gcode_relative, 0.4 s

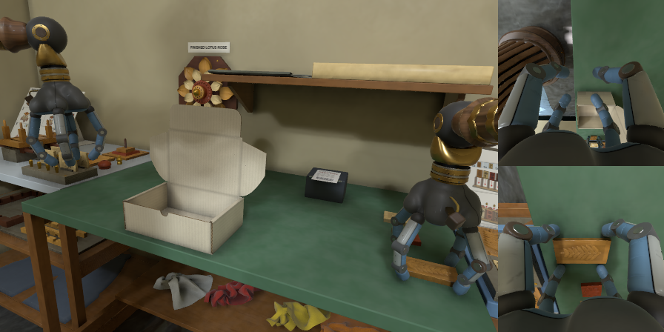R 624 -521 18, 0 0 -100, 71 71 0, 110, tips 0 -65 179, 65 -1 179, -1 65 179, -65 0 179. L 490 301 156, 0 -14 -99, 70 71 -10, 68, tips 0 44 179, 43 0 179, 0 -44 179, -43 0 178. Base. Camera -14 -394 360, 89 38 -27, 40 -91 4

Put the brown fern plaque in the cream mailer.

T1 G91 G1 X0.4 Y0.0 Z-0.3 A0.0 B0.0 C0.0 S101.5
T1 M100 (thumb) 0.0 6.3 0.0
T1 M100 (index) -6.0 0.3 -1.0
T1 M100 (middle) 0.6 -6.4 -0.4
T1 M100 (ring) 5.4 0.5 -0.3
T2 G91 G1 X0.3 Y0.1 Z-0.2 A0.0 B0.0 C0.0 S68.3
